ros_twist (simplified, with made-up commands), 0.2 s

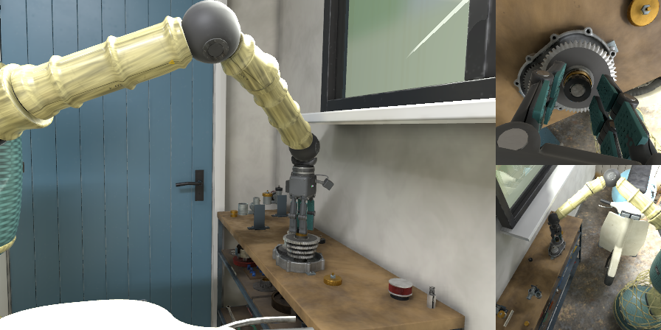R 835 -444 122, 0 0 -100, -94 -33 0, 42. Base. Camera -21 -1199 401, 65 76 -9, 76 -65 2

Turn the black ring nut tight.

twist: {linear: {x: 0.002, y: 0.000, z: 0.017}, angular: {x: 0.00, y: 0.00, z: 0.00}}
gripper: {position: 0.042}
cmd_vel: {linear: {x: 0.000, y: 0.000}, angular: {z: 0.00}}
